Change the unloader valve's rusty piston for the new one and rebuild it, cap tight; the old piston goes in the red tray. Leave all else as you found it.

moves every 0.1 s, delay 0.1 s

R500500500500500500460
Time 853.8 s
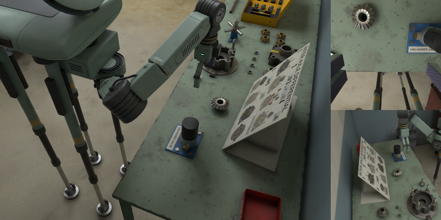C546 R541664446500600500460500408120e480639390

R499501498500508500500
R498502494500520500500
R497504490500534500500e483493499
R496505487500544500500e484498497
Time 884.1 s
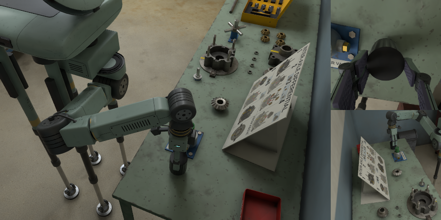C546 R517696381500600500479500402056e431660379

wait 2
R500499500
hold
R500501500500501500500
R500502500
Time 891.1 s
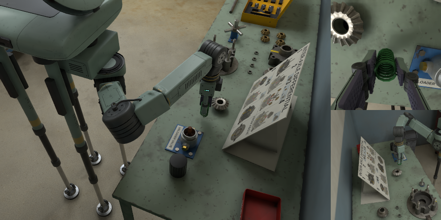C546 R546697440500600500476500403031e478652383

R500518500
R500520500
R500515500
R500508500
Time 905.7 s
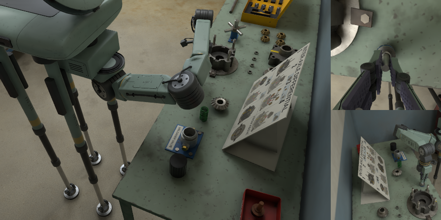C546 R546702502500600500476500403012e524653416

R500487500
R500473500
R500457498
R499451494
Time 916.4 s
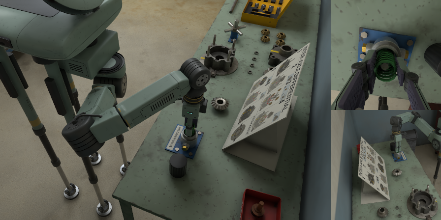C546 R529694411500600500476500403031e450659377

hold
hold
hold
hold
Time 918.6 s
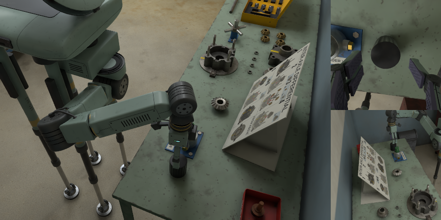C546 R518690381500600500476500403076e432658380

hold
R500502500
R500512500
R500524500
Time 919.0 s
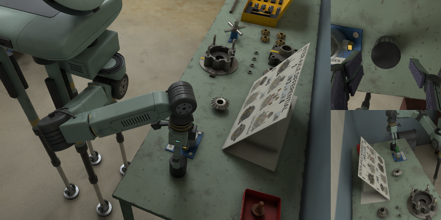C546 R518690381500600500476500403076e432658380

R500534500
R500537500
R500533500
R500524501
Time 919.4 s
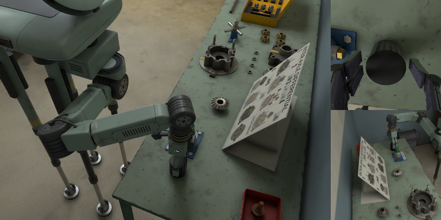C546 R518704382500600500476500403076e431664379

R500513501
R500504500
hold
R500500500500500500468
hold
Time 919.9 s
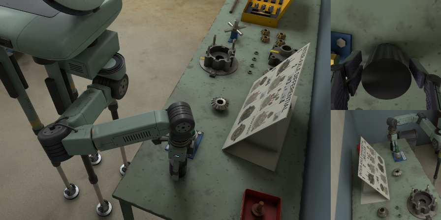C546 R518709382500600500476500403076e430668378

hold
hold
hold
hold
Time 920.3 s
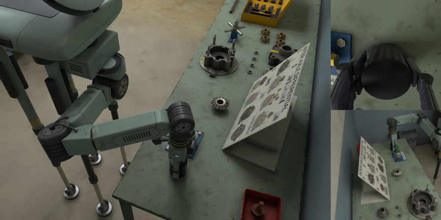C546 R518709382500600500476500403057e430668378

hold
hold
hold
hold
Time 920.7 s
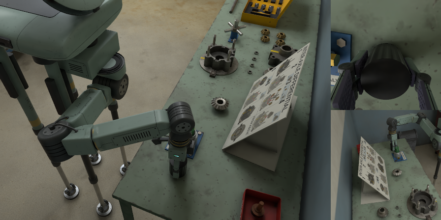C546 R518709382500600500476500403056e430668378

R500487500
R500474500e502484503
R500459500e504476505
R500452500
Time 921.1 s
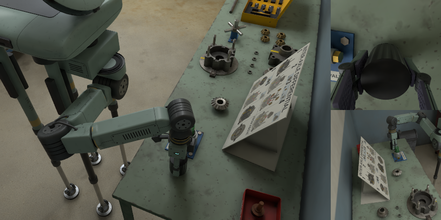C546 R518704382500600500476500403056e430665378

R500448501
R501446504500498500500
R505453515500494500500
R510462527500490501500e519477506
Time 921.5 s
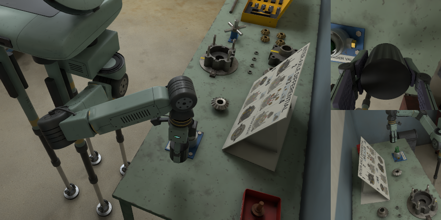C546 R518683382501600500477500403056e434655381

R515477538499486501500e522482504
R517490545500483500500e523490501
R517501545500482500500e523496499
R515503542501483500500e523497499
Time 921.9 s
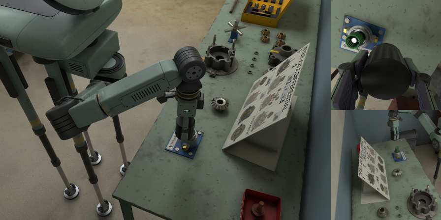C546 R523672396500600499495499400056e442648382

R512503534501487500500
R509501525501491500500
R505501512500495500500
hold
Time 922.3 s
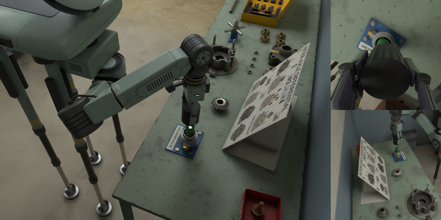C546 R529673410500600500514500401056e450646382

hold
hold
R500513500
R500526500
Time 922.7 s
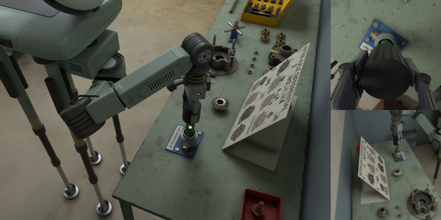C546 R529673411500600500516500401056e451646382

R500536500e495516493
R500538500e493517493
R500533500e494515494
R500523500
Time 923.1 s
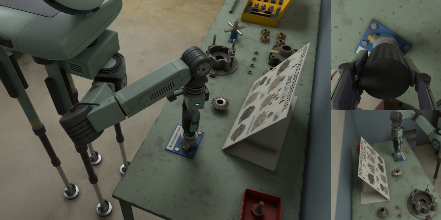C546 R529686411500600500516500401056e450652379

R500516500
R500512500
R500507500
hold
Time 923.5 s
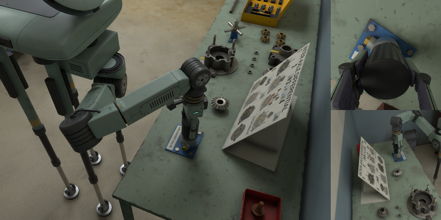C546 R529694411500600500515500401056e449656378

hold
R500502500500511500500
R500502500500525500500
R500502500500540500500e490479509
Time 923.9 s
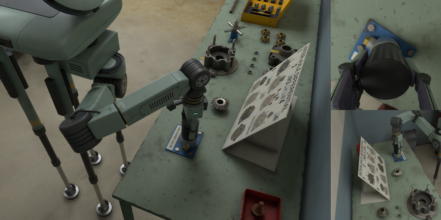C546 R529695411500600500511500401056e448656378

R500502500500550499500e491483508
R500502500500555499500e494488506
R500502500501556500500e498498501
R500502500501557500500e498497501
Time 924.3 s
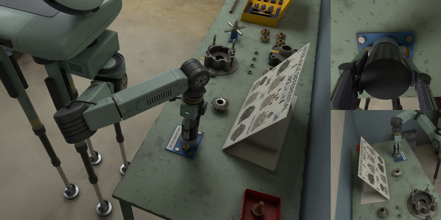C546 R529695411500600499449500414056e446649381

R500502500501557500500e499500500
R500502500501557499500e500505498
R500502500501557499500e500502500
R500502500501557499500e498501500
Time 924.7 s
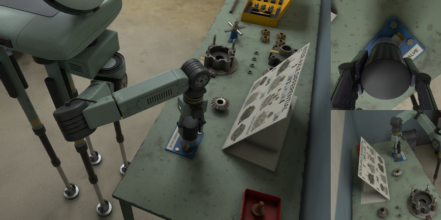C546 R529695411500600500403500476056e446649381

R500502500500557499500e499504498
R500502500500558499500e499502499
R500502500500557499500e498501500
R500501500500558499500e499504498
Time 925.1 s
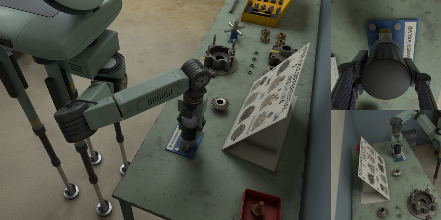C546 R529695411499600500414500552056e446649381

R500501500500558499500e498502499
R500501500500556499500e498499501
R500501500500556499500e498499501
R500501500500557500500e499500500
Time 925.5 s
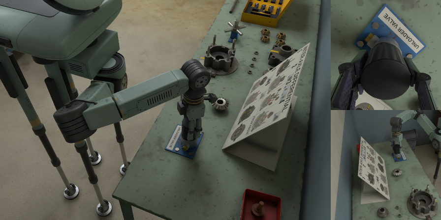C546 R529695411500600500468500595056e446649381

R499501500500556500500e500500500
R499501500500558500500e500501500
R499501500500557500500e500501500
R500501500500557500500e501502499
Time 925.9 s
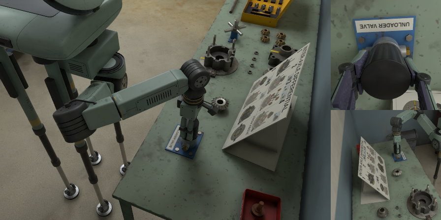C546 R529695411500600500554500584056e445649381

R500501500500556500500e501501499
R500501500500557500500e499496502
R500501500501557500500e499498501
R500501500501558500500e500503499
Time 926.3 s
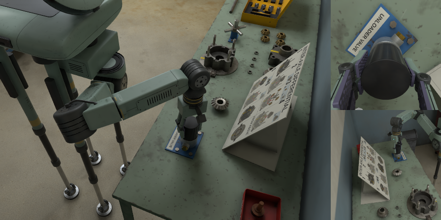C546 R529695411500600500598500521056e445649381

R500501500501556500500e499500500
R500501501500557500500e499496502
R500501501500552500500e497495502
R500501501500535500500
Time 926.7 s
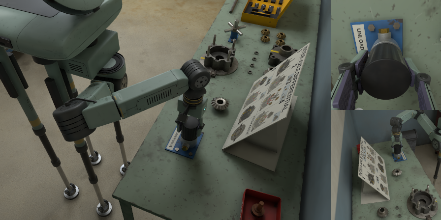C546 R529695411500600500583500445056e445648382

hold
hold
hold
R500501500500500500514
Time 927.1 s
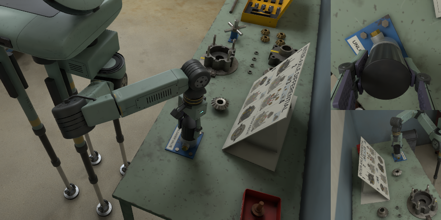C546 R529695411500600500562500422056e445647382

hold
hold
hold
hold
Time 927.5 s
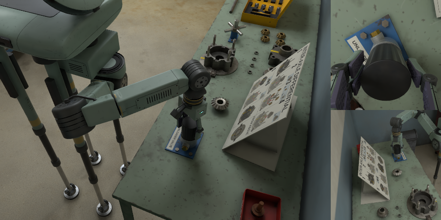C546 R529695411500600500562500422071e445647382

hold
R500500501500488500500
R500500501500466500500
R500500500500449500500e510529486
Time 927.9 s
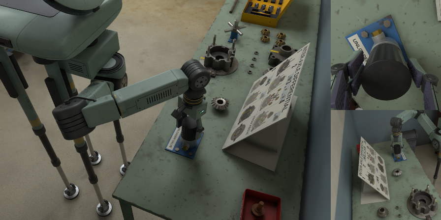C546 R529695412500600500571500430070e445648382

R500500499500443500500
R500500500500442500500e506517493
R500500500500442500500e502505498
R500500500499442500500e501501500
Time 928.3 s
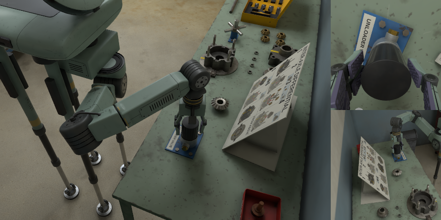C546 R529695411500600500600500503070e449658377

R500500500499442500500e500500500
R500500500500442500500e499498501
R500500500500441500500e500500500
R500500500500442500500e500498501
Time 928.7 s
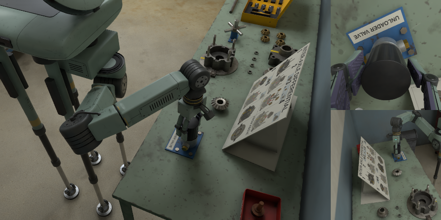C546 R529695411500600500566500575070e449658377

R500500500500442500500e502501500
R500500500499441500500e501500500
R500500500499442500500e501502499
R500500500500442500500e500500500
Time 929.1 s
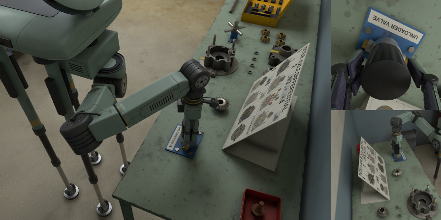C546 R529695411500600500500500600070e449658377

R500500500500442501500e499497501
R500500500500441500500e500498501
R500500500500441500500e501503499
R500500500500441500500e500501500
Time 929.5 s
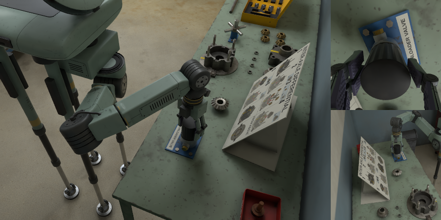C546 R529695411500600500420500560070e449657377

R500500500500442500500e499498501
R500499500499442500500e500499500
R500500500499442500500e500499500
R500500500500441500500e501503499
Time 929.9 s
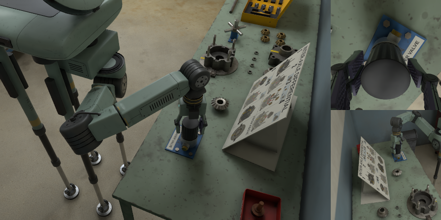C546 R529695411500600500402500482070e449658377

R500500500500442501500e500500500
R500500500500442500500e499496502
R500500500500441500500e500499500
R500500500500441500500e500500500
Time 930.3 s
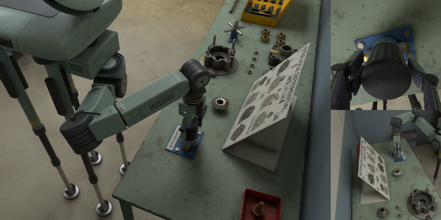C546 R529695411500600500446500416070e449657377

R500500500499442500500e504508497
R500500500499455500500
R500500500500476500500
hold
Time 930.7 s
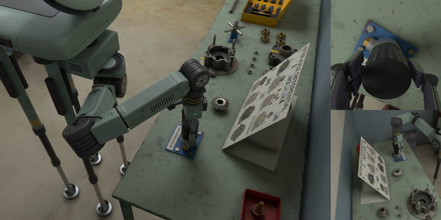C546 R529695411500600500514500401070e450660376

hold
R500500500500500500474
hold
hold
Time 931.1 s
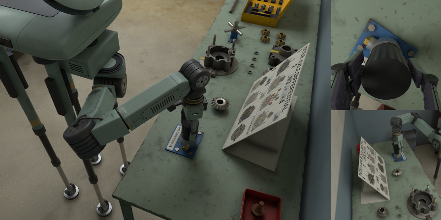C546 R529695411500600500516500401069e451662376

hold
hold
hold
hold
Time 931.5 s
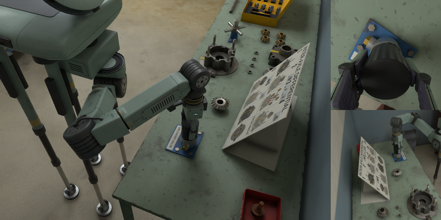C546 R529695411500600500516500401057e451662376

hold
hold
hold
R500500500500523500500
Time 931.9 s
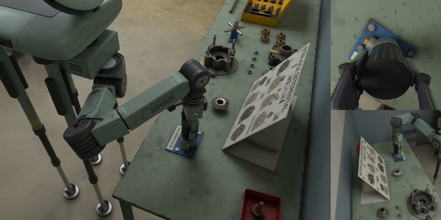C546 R529695411500600500516500401056e451662376

R500500500500546500500e489476509
R500500500500557500500
R500500500500558500500
R500500500500558500500e494482508
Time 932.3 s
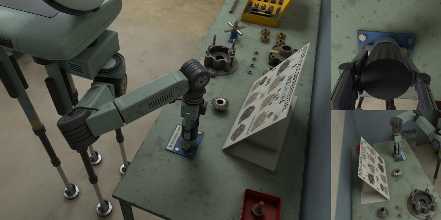C546 R529695411500600500457500410056e447654379

R500500500500558500500e496489505
R500500500500557500500e498496502
R500500500500559499500e500502499
R500501500500558499500e499500500
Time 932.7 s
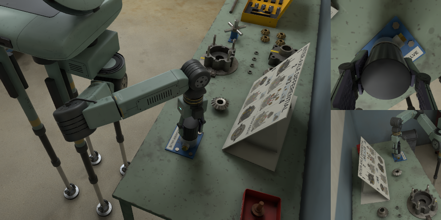C546 R529695411500600500405500470056e445649381

R500501500500558499500e499500500
R500501500500558499500e499503499
R500501500500559499500e500506497
R500501500500559499500e498500500
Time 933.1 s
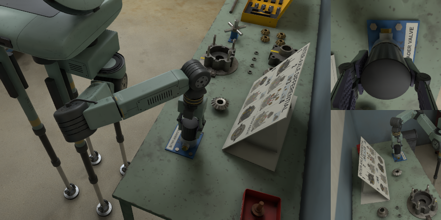C546 R529695411500600500413500549056e446649381

R499501500500558499500e498500500
R499501500500558499500e499503499
R499501500500559499500e499500501
R499501500500558499500e498500501
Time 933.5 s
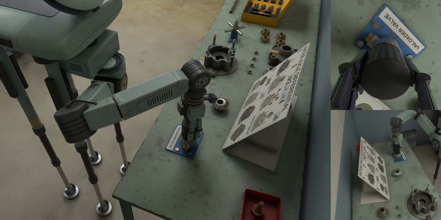C546 R529695411500600500478500597056e446649381

R499501500500557499500e499503499
R499501500500559500500e499500500
R499501500500558500500e501499501
R499502501500558500500e500502499
